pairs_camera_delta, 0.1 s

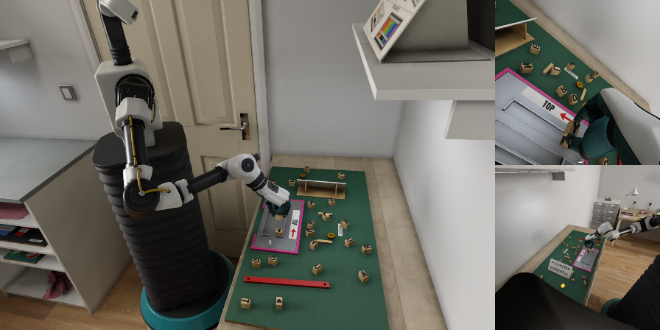R 107 166 1036, 8 85 52, 97 5 -24, 9, tips 16 30 124, 15 65 125, 7 45 63, -10 43 56, -22 41 51. Base. Camera 789, -9 -85 -52

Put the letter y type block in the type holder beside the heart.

position x=+0 y=+1 z=-1 rotation rx=+0.0 ry=+0.0 rz=+0.1 grip=-9 thumb thumb_x=+1 thumb_y=+11 thumb_z=-3 index index_x=+2 index_y=-11 index_z=-3 middle middle_x=+0 middle_y=+0 middle_z=+1 ring ring_x=+0 ring_y=+0 ring_z=+0 little little_x=+0 little_y=+0 little_z=+0 | base forward=+1 left=+2 turn_left=-0.3
